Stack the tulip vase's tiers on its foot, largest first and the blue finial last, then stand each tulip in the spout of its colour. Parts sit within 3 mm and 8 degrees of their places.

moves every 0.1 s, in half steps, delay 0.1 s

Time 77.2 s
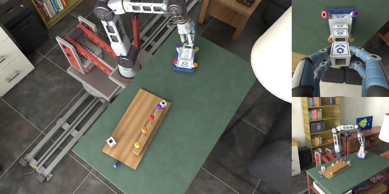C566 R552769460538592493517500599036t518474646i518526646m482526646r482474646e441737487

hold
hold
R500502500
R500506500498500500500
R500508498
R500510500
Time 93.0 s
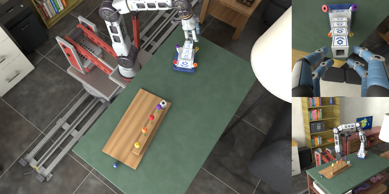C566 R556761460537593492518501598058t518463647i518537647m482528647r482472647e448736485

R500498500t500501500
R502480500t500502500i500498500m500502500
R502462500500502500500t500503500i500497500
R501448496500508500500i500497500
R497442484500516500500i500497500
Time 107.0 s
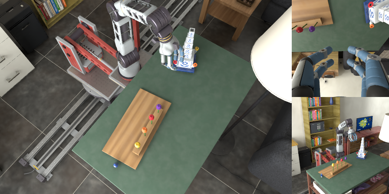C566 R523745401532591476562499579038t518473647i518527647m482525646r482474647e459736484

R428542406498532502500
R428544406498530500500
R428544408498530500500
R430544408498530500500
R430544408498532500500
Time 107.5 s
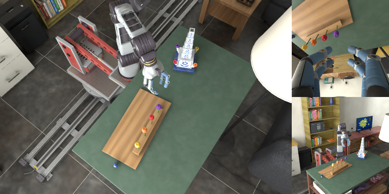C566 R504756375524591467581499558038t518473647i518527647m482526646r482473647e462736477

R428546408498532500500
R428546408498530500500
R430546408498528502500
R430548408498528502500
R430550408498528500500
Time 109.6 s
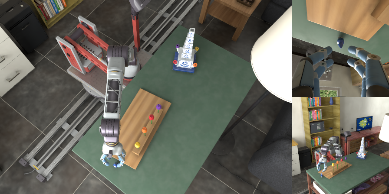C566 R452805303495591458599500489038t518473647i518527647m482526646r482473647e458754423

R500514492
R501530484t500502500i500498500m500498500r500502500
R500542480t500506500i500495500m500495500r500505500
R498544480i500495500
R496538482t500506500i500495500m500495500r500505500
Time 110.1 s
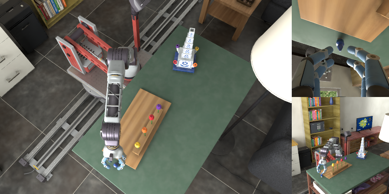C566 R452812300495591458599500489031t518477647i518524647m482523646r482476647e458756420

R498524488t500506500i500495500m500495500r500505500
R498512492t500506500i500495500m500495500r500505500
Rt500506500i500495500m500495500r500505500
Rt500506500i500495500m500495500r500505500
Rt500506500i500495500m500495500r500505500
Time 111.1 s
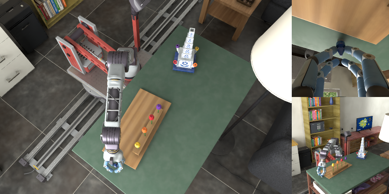C566 R452817297495591458599500489015t518487647i518517647m482509647r482491647e458758417

Rt500502499i500497498m500499499r500502499
Rt500505498i500491497m500495497r500505497
Rt500509497i500487495m500490495r500510495
Rt500510496i500485494m500488494r500512494
Ri500486495m500489495r500511495
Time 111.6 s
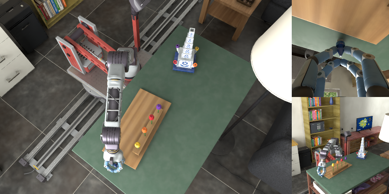C566 R452817297495591458599500489012t518488647i518515646m482506645r482494646e458758417

R500496502
R503480504
R506460507500496500500
R513436524500492500500
R523416544500488500500
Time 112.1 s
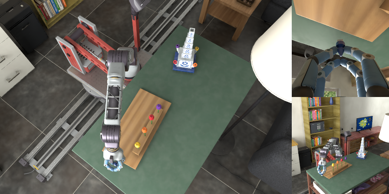C566 R453809300496591458600500492011t518488646i518515647m482506645r482494645e458756420

R535408562500484500500
R543412573500480500500
R551420581500478500500
R558430586500478500500
R563436589502478500500
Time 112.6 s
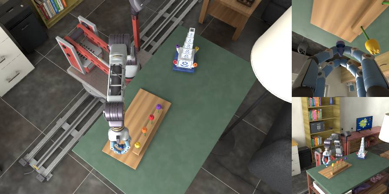C566 R464788318503590457600501508011t518488646i518515647m482506645r482494645e460747435

R565440591502476500500
R565444591502476500500
R567444590500474500500
R567446590500474498500
R568448592502474498500
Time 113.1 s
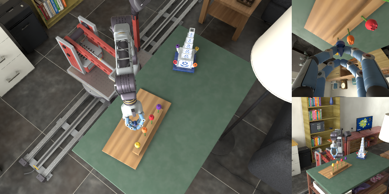C566 R482772343512590459595501531011t518488646i518515647m482506645r482494645e463739457

R570448592502472500500
R570450592502472500500
R570450592502472500500
R569450590500472500500
R570450592500472500500
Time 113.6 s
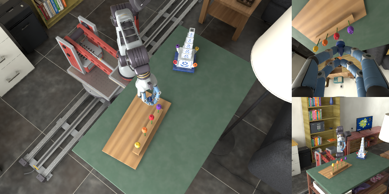C566 R503757371523591464583501556011t518488646i518515647m482506645r482494645e462736476

R570452592502472500500
R570454592502472500500
R570454592502472498500
R570454594502472498500
R570454594500474500500
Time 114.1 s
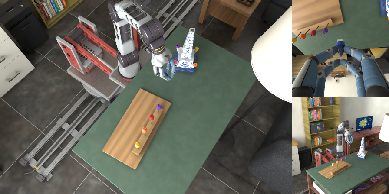C566 R521744397532591472565501576011t518488646i518515647m482506645r482494645e459736484

R568456594500474500500
R569458596502474500500
R567460599502474500500
R567464599502476500500
R563466601502476500500
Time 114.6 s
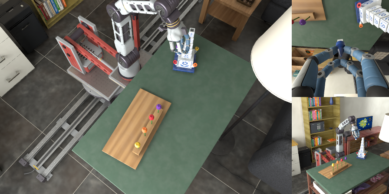C566 R537734422536591479548502588011t518488646i518515647m482506645r482494645e459736483

R562472606502478498500
R557480611502478498500
R549494610502480500500
R542510598502484500500
R532524577502488500500
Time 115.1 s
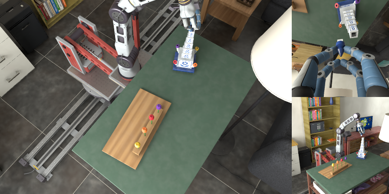C566 R552729451540591486530501595011t518488646i518515647m482506645r482494645e462736482

R519532545502492500500
R508532517
R503520504500498500500
hold
hold
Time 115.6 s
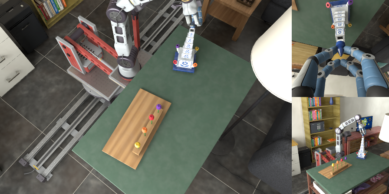C566 R555735460540591489525501597011t518488646i518515647m482506645r482494645e457736483

hold
R500502498502500498500
R500506498502504498500
R499508496502506498500
R502510498502504498500
R500510498502504498500
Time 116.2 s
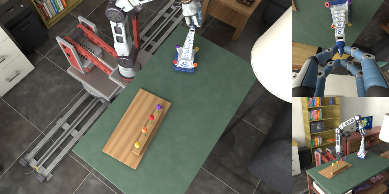C566 R555737459541590489527499596011t518488646i518515647m482506645r482494645e455736484

R500510500
R500510500500500500500
R500510500
R500510500
R500510500
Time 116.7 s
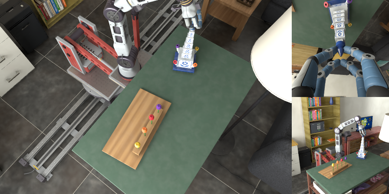C566 R555739459542590489528499596011t518488646i518515647m482506645r482494645e453736484

R500510500
R500510500
R500506500
R500502500
hold
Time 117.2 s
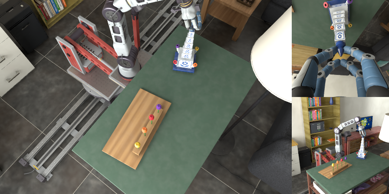C566 R555742459542590489528499596011t518488646i518515647m482506645r482494645e452736484

hold
Rt500505498i500493498m500495498r500505498
R500500500500502500500t500501500i500499500m500499500r500501500
Rt500499500i500501500m500501500r500499500
hold
Rt500499499i500501499m500501499r500499499
Rt500499500
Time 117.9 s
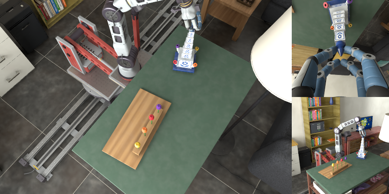C566 R555742459542590488529499596015t518486647i518517647m482507646r482493646e452736484

Rt500495500i500505500m500505500r500495500
Rt500491500i500508500m500512501r500488501
Rt500489500i500510500m500516501r500484501
Rt500491500i500509500m500514501r500486501
Rt500496500i500505500
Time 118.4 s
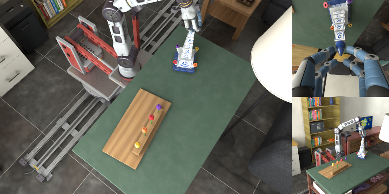C566 R555742459542590488529499596030t518478646i518524647m482517646r482483646e452736484

R498498500t500500501i500501500m500503500r500497500
R487484505t500498500i500502500m500505500r500496500
R472468504t500495500i500504500m500506500r500494500
R455458489500506500500i500503500m500506500r500494500
R444458466500514502500
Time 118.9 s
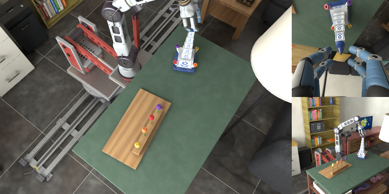C566 R551737459542590488529499596044t518470647i518531647m482529647r482471647e451736485

R437472433500520502500
R440492404500524500500
R443508389500528500500
R450520384500530502500
R454528383498532502500
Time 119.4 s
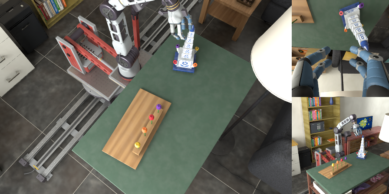C566 R535733437538590481549498587047t518469647i518531647m482532646r482468647e451736489

R455532381498534502500
R455532381498536500500
R458534382498536500500
R458536382498538502500
R459538380498538502500
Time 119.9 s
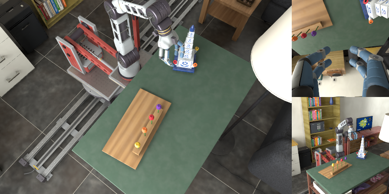C566 R523742405530591470574498567047t518469647i518531647m482532646r482468647e458736486

R458538382498538502500
R456538384498538500500
R454540383498536500500
R450542386498536502500
R449544388498536502500
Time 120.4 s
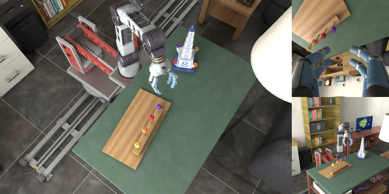C566 R512750376518591462591499542047t518469647i518531647m482532646r482468647e464736475

R445544391498534500500
R442546393498532500500
R437550399500532502500
R433554403500530502500
R432556408498528500500
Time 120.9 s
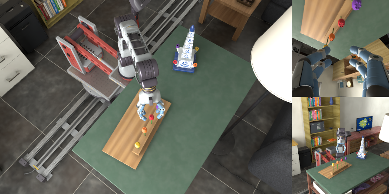C566 R495764344504591459600500508047t518469647i518531647m482532646r482468647e468740452

R440556416498524500500
R450556426498520502500
R469548447498514502500
R483536469498508500500
R493518487
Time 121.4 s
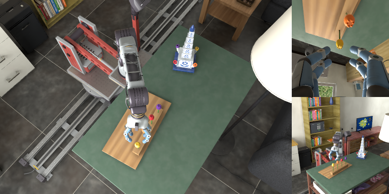C566 R482778325496591459600500490047t518469647i518531647m482532646r482468647e468745440

R499506496
hold
hold
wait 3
R500500502
hold
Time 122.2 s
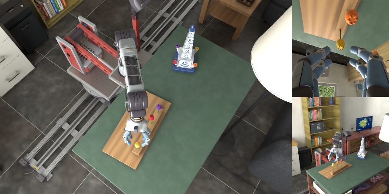C566 R481780323495591458599500489047t518469647i518531647m482532646r482468647e468745440

hold
hold
R500514492
R501530484t500502500i500498500m500498500r500502500
R500542478t500505500i500495500m500495500r500505500
R498544480t500505500
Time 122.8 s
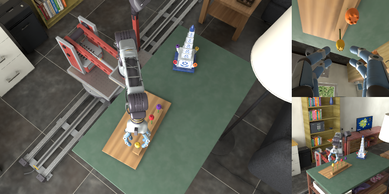C566 R482783322495591458599500489046t518469647i518531647m482531646r482469647e468745439

R496536482t500505500i500495500m500495500r500505500
R498524488t500505500i500495500m500495500r500505500
R499514494t500505500i500495500m500495500r500505500
Rt500505500i500495500m500495500r500505500
Rt500505500i500495500m500495500r500505500
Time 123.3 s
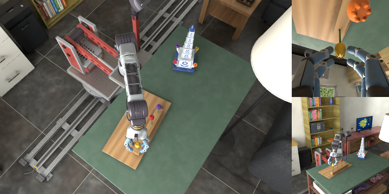C566 R481791318495591458599500489029t518478647i518523647m482523646r482477647e468747436

Rt500505500i500495500m500495500r500505500
Rt500500499i500500499m500495500r500505500
Ri500500499m500495500r500505500
Rt500500499m500495500r500505500
Rm500495500r500505500
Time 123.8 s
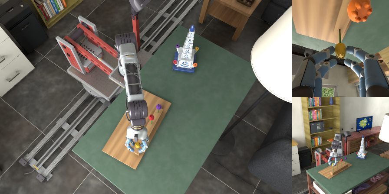C566 R481791318495591458599500489027t518479646i518522647m482517646r482483647e468747436

Rt500499500m500495500r500505500
Rm500495500r500505500
Rm500495500r500505500
Rm500495500r500505500
Rm500495500r500505500
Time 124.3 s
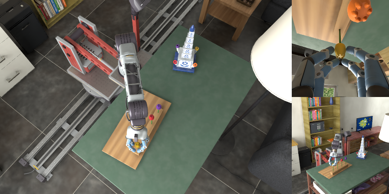C566 R481791318495591458599500489028t518478646i518522646m482510647r482490647e468747436

Rt500503499i500496499m500496498r500504498
Rt500509498i500488497m500489495r500511495
Rt500499501i500501501m500497500r500503500
Rt500503499i500494498m500493497r500508497
Rt500509497i500486495m500485493r500515493
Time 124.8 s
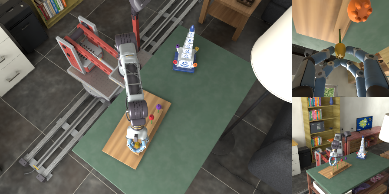C566 R481791318495591458599500489026t518479647i518521647m482506647r482494647e468747436

R500496500t500514495i500481493m500480489r500520489
R500482500t500513495
R500464500t500513495i500481493m500480489r500521489
R500450500
R505444503500500502500
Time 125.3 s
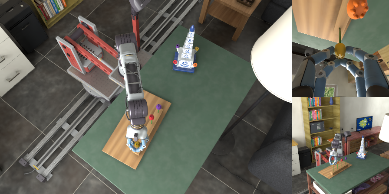C566 R481787318495591458599500489023t518481646i518519646m482505646r482495646e468747435

R528442517500494502500
R553444532501488504500
R577448546501484504500
R593454555501482504500
R597460566501480506500
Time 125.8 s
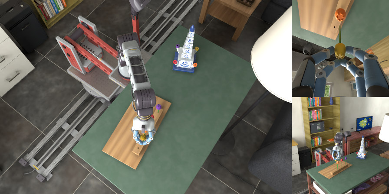C566 R494771326497591458600503499023t518481646i518519646m482505646r482495646e473746438

R596468572501478506500
R590472580501476506500
R585476587501476506500
R582476592501474506500
R580480592501474506500
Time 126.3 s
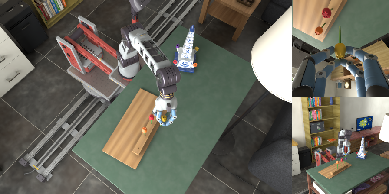C566 R519763348500591458598509520023t518481646i518519646m482505646r482495646e478742452

R576482595501474506500
R575482597501472506500
R573482597501472506500
R573484599501472506500
R573484599502472508500
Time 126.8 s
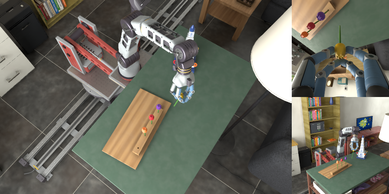C566 R537758371504591458590515542023t518481646i518519646m482505646r482495646e478739462

R571484600502472508500
R569486600502470508500
R568486603501470506500
R570488602503472505500
R568490603504472507500
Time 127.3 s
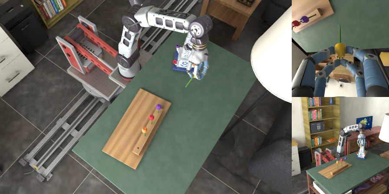C566 R558754402509591461572521566023t518481646i518519646m482505646r482495646e481738471

R566492603502472508500
R564494605501472506500
R563496608501474506500
R559498608501474506500
R555502609501474506500
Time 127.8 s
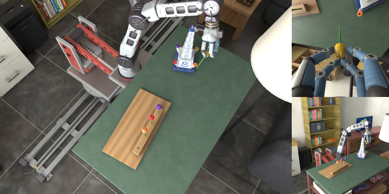C566 R574752428512592464553525581023t518481646i518519646m482505646r482495646e487739474

R551508610503476505500
R543518614503476505500
R534526616501476506500
R519538613501478506500
R509548606501480506500
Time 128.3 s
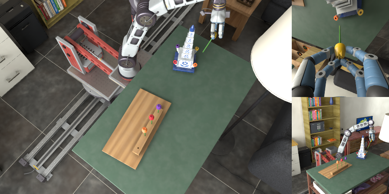C566 R587757462515593467530527591023t518481646i518519646m482505646r482495646e493741483

R499554588501484504500
R497554564502488502500
R492546532502492502500
R492536510
R494520499
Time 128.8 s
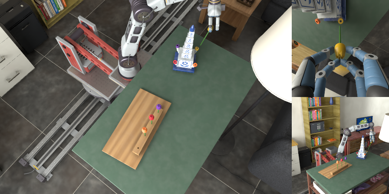C566 R586769480516594469518528594023t518481646i518519646m482505646r482495646e488739486

hold
hold
hold
hold
R498502498
R495506497
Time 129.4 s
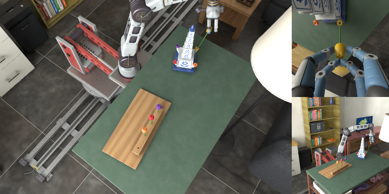C566 R585772480516594470518527594023t518481646i518519646m482505646r482495646e486739486

R493506497
R493508497
R494508499498500502500
R496510499
R496510499500500500500
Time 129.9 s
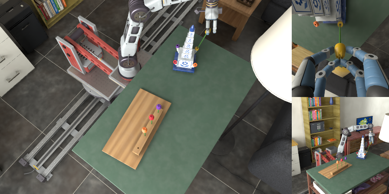C566 R584774479515594469518528594023t518481646i518519646m482505646r482495646e484738486

R495510497
R497508496
R497510496
R496510499
R498508498
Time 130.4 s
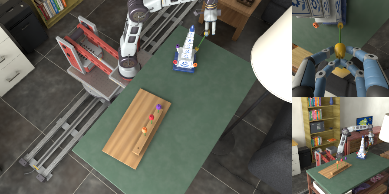C566 R583776478515594469518528594023t518481646i518519646m482505646r482495646e483738485

R498508498
R497510496
R497510496
R496510499
R496510499
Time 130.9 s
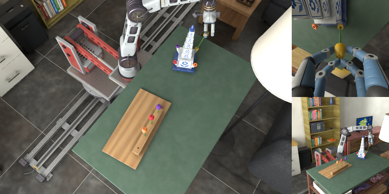C566 R582779477515594469518528594023t519481646i518519646m482505646r482495646e481738485

R498510498
R497508496
R495508497
R496510499
R498510498
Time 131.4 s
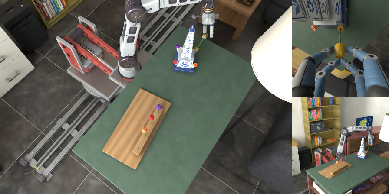C566 R581782477515594469518528594023t519481646i518519646m482505646r482495646e480737485

hold
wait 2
Rt500507497i500491497m500489495r500511495
R500500500500502500500t500499500i500499500m500499500r500501500
Ri500501500m500501500r500499500
hold
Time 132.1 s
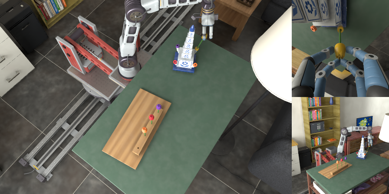C566 R581783477515594469519528594024t519480646i518520646m482506647r482494647e479737485

Rt500500499i500501500m500500499r500500499
Rt500499500i500501500m500501500r500499500
Rt500495500i500505500m500505500r500496500
Rt500491501i500509500m500512500r500489500
Rt500489500i500511500m500518500r500482500
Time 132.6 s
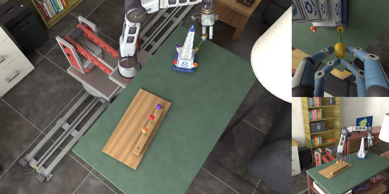C566 R581783477515594469519528594030t519477646i518523646m482509647r482492647e479737485

Rt500489500i500512500m500521500r500478500
Rt500489500i500512500m500519500r500480500
hold
Rt500497500i500504500
R498498500i500500501
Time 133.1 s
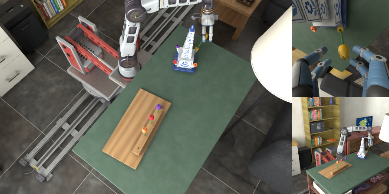C566 R581783477515594469519528594063t519461646i518539646m482534647r482466647e479737485

R497482507t500502500i500498500
R494462511t500503500i500497500
R491448514i500497500
R489440506500502500500t500502500
R485434477502508498500
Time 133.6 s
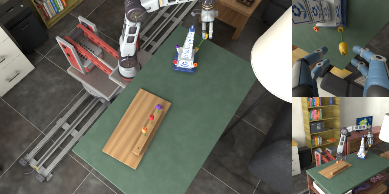C566 R579776479515594469519528594060t519462646i518538647m482536647r482464647e479737485

R478428443504514497500t500501500i500498500m500498500r500502500
R475428417505516497500t500505500i500495500m500495500r500505500
R474436403503518495500
R466446395503522493500i500494499m500495499r500506499
R456458393503524493500t500501500i500499500m500499500r500501500
